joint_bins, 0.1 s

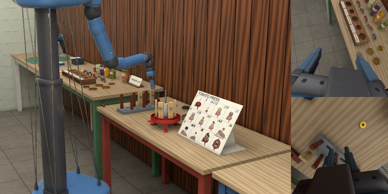R joints 15 16 80 -8 -89 45, 538 -371 949, 8 -17 -98, -87 -49 1, 28. L joints 38 8 129 0 -95 0, 460 512 1196, 53 41 -74, 62 -79 0, 94. Torso joints 845. Base. Camera -2069 -2100 1673, 80 55 -25, 57 -82 0

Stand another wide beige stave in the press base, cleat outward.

121 136 114 130 138 113 77 128 128 128 128 128 128 255 128 128 128 128
